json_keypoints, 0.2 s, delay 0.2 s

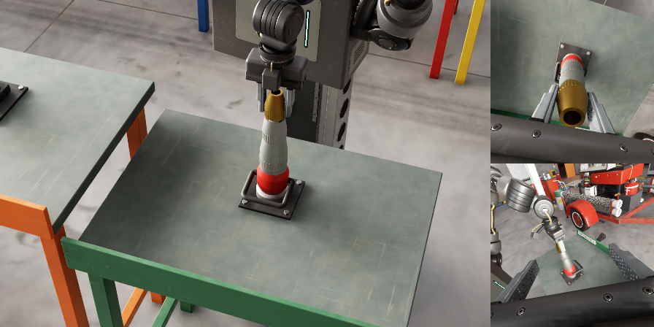R 402 -163 467, 34 88 -32, 93 -36 -1, 110. L 424 138 257, 0 0 -100, -16 99 0, 43. Camera 1477 623 1229, -63 -33 -70, -46 89 0
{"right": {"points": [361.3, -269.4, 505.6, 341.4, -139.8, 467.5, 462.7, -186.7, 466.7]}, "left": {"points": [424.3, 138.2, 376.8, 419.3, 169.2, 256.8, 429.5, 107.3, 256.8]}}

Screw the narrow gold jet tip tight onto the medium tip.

{"right": {"points": [361.5, -269.6, 505.5, 341.7, -140.0, 467.4, 462.9, -186.9, 466.6]}, "left": {"points": [424.6, 137.8, 374.9, 417.1, 173.5, 254.9, 432.0, 102.4, 254.8]}}
